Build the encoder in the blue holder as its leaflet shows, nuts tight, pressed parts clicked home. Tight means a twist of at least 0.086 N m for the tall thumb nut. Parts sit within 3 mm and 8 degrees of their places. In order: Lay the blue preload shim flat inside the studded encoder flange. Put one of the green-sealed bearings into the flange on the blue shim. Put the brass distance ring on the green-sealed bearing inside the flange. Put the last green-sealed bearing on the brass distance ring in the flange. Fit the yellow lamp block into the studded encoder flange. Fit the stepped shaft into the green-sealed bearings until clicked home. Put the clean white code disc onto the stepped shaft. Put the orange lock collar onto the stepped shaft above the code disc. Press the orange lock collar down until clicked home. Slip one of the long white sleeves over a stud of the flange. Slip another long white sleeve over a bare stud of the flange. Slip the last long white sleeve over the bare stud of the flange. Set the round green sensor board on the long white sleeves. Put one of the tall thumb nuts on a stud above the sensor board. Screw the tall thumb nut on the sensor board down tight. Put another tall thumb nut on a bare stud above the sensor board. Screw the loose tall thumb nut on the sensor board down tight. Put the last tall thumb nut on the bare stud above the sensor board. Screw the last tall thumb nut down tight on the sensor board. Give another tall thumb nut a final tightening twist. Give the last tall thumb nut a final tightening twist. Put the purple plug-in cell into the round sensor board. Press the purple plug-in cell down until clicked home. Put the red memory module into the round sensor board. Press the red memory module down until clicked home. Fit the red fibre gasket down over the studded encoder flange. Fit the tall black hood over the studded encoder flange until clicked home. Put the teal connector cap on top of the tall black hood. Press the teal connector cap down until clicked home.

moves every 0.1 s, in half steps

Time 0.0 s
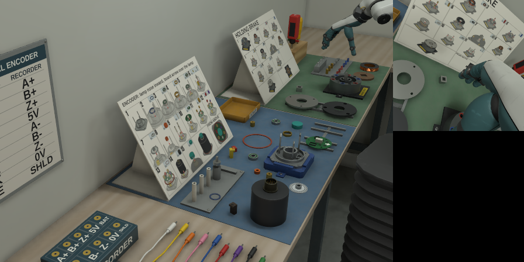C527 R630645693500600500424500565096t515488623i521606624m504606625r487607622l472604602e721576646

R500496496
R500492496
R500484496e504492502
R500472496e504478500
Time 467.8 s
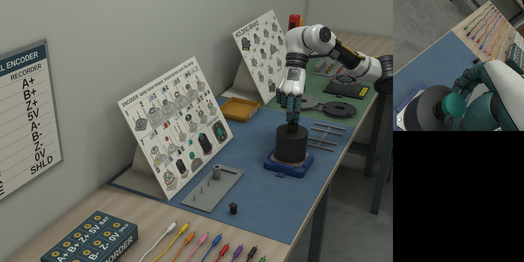C527 R569657577499600500469500405031t515523624i524569626m506569625r490542556l478542551e647638610

R502510499
R502510499t502514497r499501500
R502510496
R502510496
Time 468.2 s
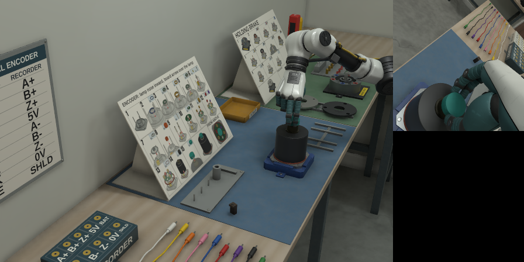C527 R569660577498600499468499405031t515523624i524569626m506569625r490543556l478542551e648639610

R502508499
R502508499
hold
hold
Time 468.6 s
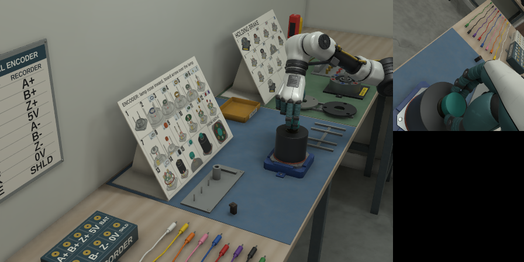C527 R569662576498600499468499405031t516523624i524569626m506569625r490543556l478542551e649640610

hold
Rt501511498i499494498m500495498
Rt500504500i500498500m500498500
Rt500499500i500501500m500501500
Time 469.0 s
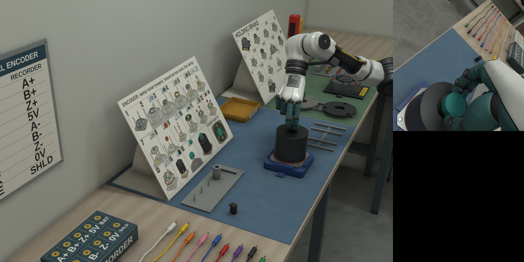C527 R569662576498600499468499405032t515522625i524569626m506569626r490543556l478542551e649640610

Rt500497500i500503500m500503500
Rt500495500i500505500m500505500
Rt500493500i500508500m500508500r500498503l501498502
Rt500496500i500506500m500506500r500499503l500499503
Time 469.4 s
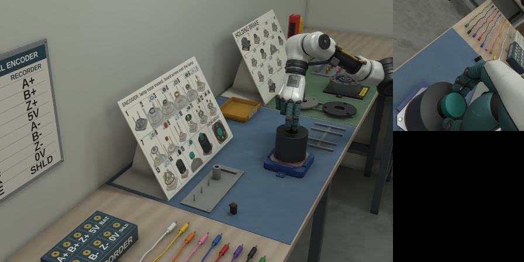C527 R569662576498600499468499405045t515516625i524576626m506576626r490542558l478541552e649640610

Rm500503500r500498507l501498506
Rr500500504l500499503
R502490499r500500504l501498503
R502482499502500499500r500500502l501499503
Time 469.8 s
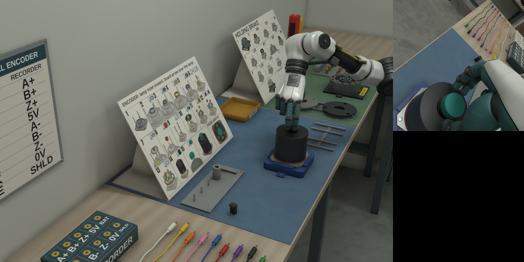C527 R569661577498600500468499405047t515516624i524578626m506578625r490541563l478539557e649640610

R502478499r500500502
R500478497500500497500r500500502
hold
R503492497r500499501
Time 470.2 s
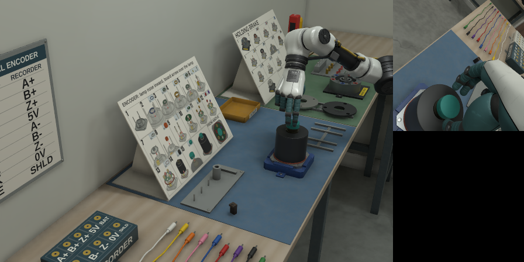C527 R569658577500600500468500405047t515516624i524578626m506578625r490541565l479539559e647639610

hold
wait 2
Rt500505500i499495500m500495500
hold
Rt500505500i500495500m500495500
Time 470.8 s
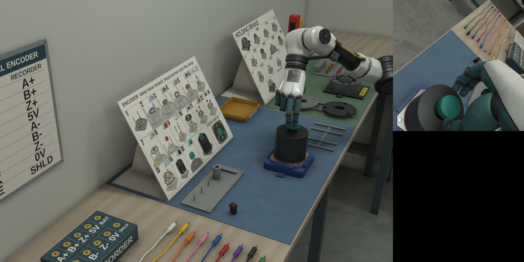C527 R569658577500600500468500405040t515519625i523574626m506574626r490540566l479539559e647639610

Rt500504500i500495500m500495500
Rt500504500i500495500m500495500
Rt500504500i500494500m500495500
Rt500505500i500494500m500495500
